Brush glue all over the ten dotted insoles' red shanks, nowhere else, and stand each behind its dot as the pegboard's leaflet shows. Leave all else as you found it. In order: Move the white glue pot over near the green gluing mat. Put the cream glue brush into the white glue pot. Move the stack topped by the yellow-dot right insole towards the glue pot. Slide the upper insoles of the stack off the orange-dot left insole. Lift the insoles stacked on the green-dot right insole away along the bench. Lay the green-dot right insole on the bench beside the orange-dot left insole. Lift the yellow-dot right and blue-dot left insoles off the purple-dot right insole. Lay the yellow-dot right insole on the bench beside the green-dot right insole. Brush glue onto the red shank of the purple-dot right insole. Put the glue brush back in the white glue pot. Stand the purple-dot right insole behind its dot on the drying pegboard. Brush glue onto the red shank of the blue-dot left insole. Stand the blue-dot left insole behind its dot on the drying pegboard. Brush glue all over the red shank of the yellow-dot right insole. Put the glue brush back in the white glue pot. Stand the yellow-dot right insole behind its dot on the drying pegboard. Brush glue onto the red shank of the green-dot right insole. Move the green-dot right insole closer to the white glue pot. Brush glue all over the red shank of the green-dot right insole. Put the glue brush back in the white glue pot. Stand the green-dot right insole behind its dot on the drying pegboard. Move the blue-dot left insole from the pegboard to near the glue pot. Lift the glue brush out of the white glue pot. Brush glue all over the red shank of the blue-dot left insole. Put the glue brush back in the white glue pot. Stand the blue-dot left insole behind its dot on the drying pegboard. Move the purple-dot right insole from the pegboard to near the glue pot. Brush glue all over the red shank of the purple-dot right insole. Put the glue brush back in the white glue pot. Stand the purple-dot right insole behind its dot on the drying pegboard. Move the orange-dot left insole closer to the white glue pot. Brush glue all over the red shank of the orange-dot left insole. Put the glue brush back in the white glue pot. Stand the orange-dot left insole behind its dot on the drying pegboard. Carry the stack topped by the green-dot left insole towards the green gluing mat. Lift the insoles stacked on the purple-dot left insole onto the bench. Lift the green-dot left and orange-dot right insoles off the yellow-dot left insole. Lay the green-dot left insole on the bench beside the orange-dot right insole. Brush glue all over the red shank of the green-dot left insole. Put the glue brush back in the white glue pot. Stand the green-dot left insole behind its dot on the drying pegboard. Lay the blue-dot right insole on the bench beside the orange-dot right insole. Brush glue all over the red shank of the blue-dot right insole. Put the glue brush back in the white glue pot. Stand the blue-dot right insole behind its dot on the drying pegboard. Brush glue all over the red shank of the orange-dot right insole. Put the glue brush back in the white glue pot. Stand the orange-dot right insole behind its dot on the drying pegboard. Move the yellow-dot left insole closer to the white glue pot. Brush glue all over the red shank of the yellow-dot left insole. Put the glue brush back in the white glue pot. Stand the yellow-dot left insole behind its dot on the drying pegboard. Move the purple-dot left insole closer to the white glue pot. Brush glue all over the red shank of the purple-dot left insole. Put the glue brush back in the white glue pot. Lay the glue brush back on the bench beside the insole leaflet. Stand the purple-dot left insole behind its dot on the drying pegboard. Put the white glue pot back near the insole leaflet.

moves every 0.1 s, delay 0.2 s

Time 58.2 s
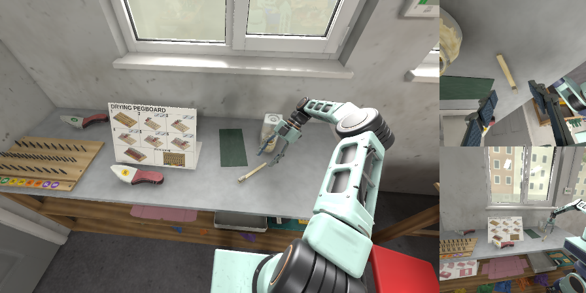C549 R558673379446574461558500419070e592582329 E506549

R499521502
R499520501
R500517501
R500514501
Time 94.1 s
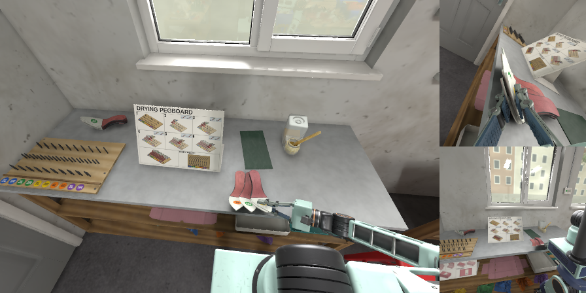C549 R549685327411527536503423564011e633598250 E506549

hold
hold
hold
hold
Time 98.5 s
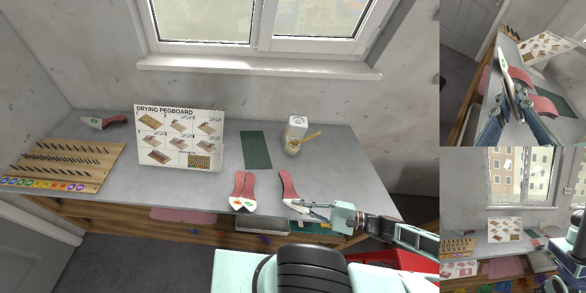C549 R584676323412528538504424565011e633587244 E506549

R551502493501501500500e501514505
R551503494
R550504494500501500500
R548505494500502500500
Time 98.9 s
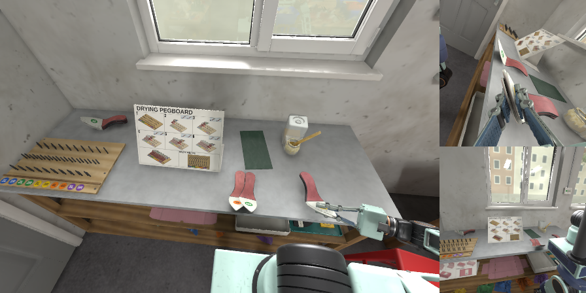C549 R607676320413528540506424565011e633591245 E506549

R543506494
R535508496
R521511498
R508513499
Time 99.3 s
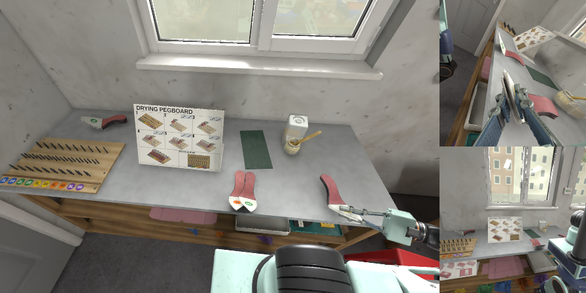C549 R626677318413527542507424564011e633600251 E506549

R501512500
R500509501
R499506501
R500502500
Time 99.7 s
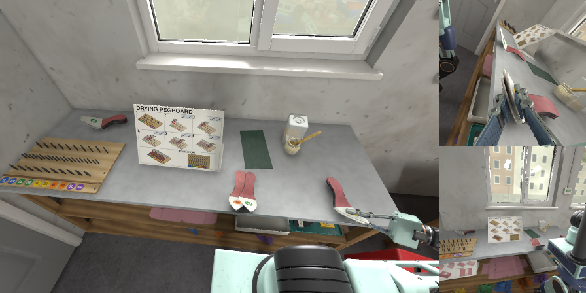C549 R634682317413527542507424564011e632609256 E506549

hold
hold
hold
hold
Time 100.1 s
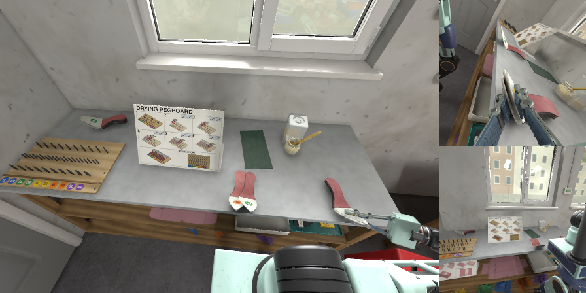C549 R634683317413528542507424564011e632610257 E506549

hold
hold
hold
hold
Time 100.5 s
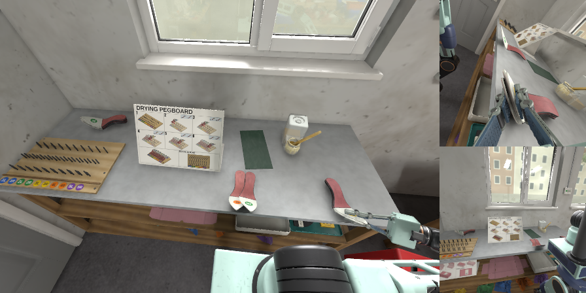C549 R634683317413528542507424564011e632610257 E506549

hold
hold
hold
hold
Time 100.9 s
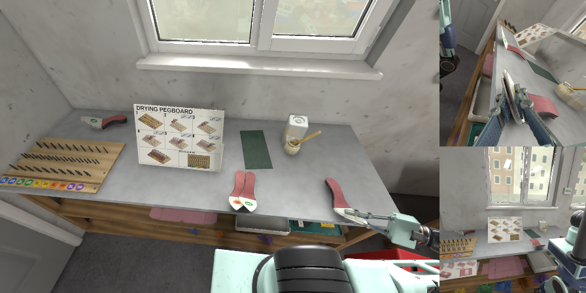C549 R634683317413528542507424564011e632610257 E506549

hold
hold
hold
hold
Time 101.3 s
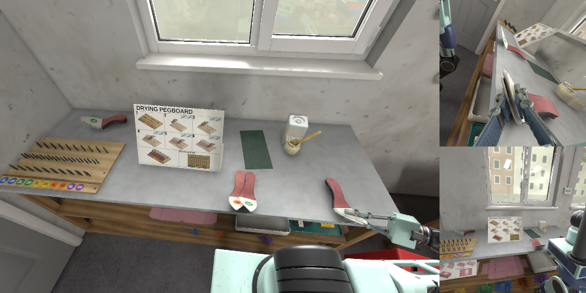C549 R634683317413528542507424564011e632610257 E506549

hold
hold
hold
hold
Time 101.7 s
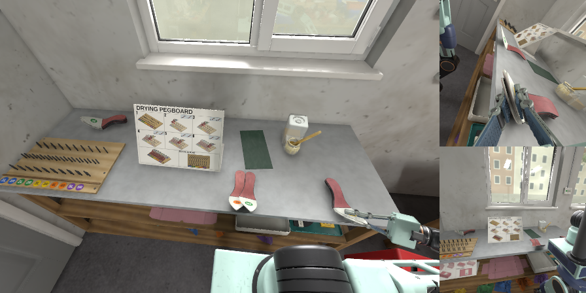C549 R634683317413528542507424564011e632610257 E506549

hold
hold
hold
hold
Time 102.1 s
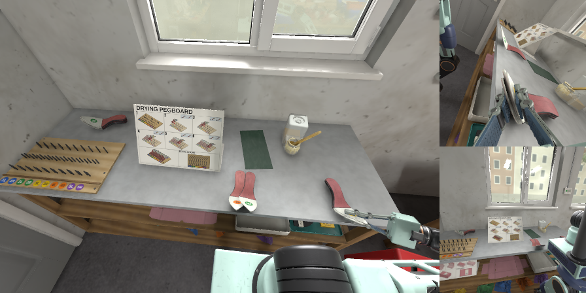C549 R634683317413528542507424564011e632610257 E506549

hold
hold
hold
hold
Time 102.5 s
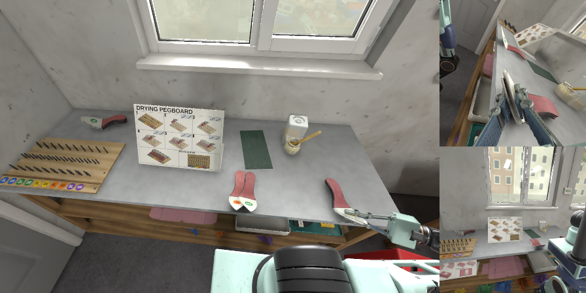C549 R634683317413528542507424564011e632610257 E506549

hold
hold
hold
hold
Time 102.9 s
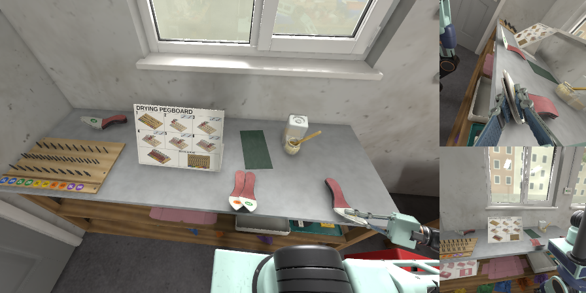C549 R634683317413528542507424564011e632610257 E506549

hold
hold
hold
hold
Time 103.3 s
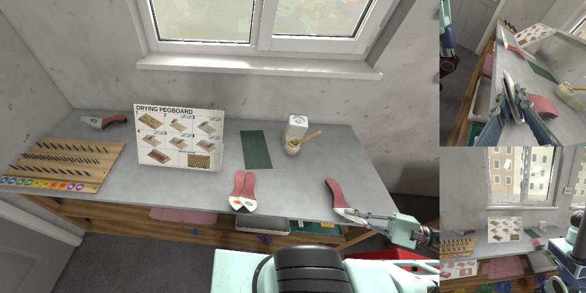C549 R634683317413528542507424564011e632610257 E506549

hold
hold
R497500503500503500500
R493500506500506500500
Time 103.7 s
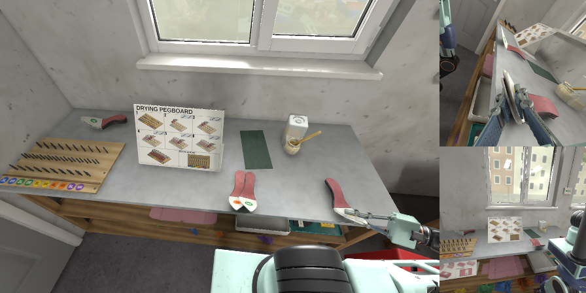C549 R634683317413528542507424564011e632610257 E506549

R491499508500507500500
R491499509500507500500
R492499508501507500500
R493499507501506500500
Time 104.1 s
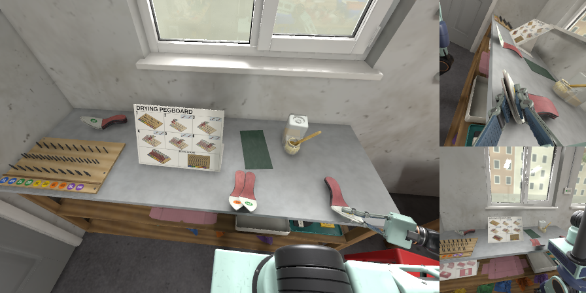C549 R631683320416528547511424564011e633606252 E506549

R496499504500504500500
R498500501
hold
hold
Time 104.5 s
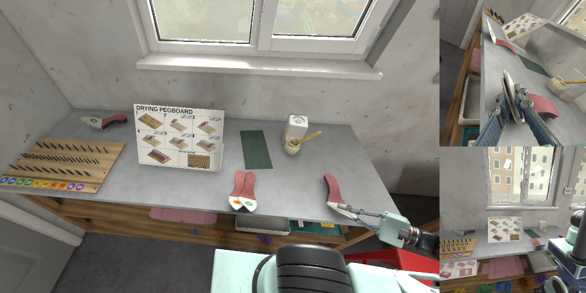C549 R628683323421528554517424563011e633602247 E506549

hold
hold
R500502500
R500504500
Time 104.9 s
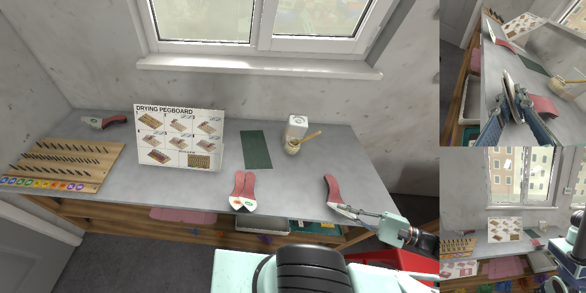C549 R628683322421528555517424563011e633602247 E506549

R500504500
R500504500
R500504500
R500500500
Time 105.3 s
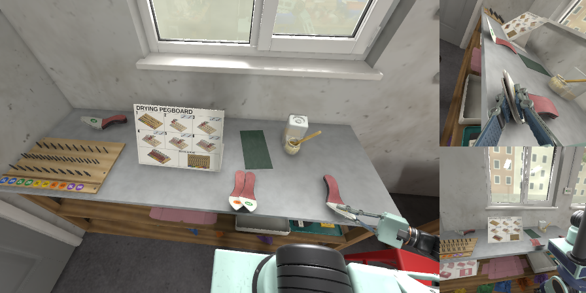C549 R628684322421527555517424563011e633603247 E506549

hold
hold
hold
hold
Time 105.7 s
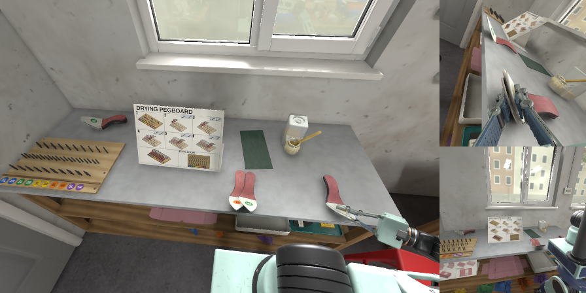C549 R628685322421528555517424563011e633603247 E506549

hold
hold
hold
R500500500500500500517
